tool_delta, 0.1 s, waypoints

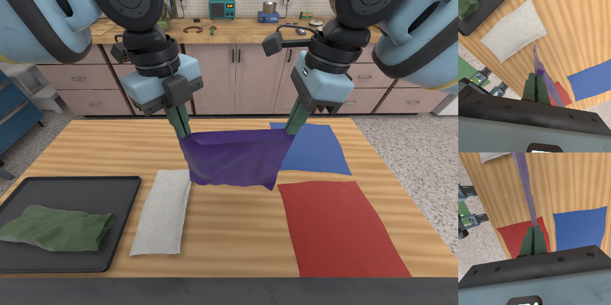R 128 232 273, -13 99 0, 1 0 100, 3. L -93 234 269, 9 100 0, 71 -6 70, 3. Base. Head 0 49. Camera 1357, 0 75 66, 100 0 0

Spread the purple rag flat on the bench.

R498500500500499500503 L501499500500500484503 B500500500
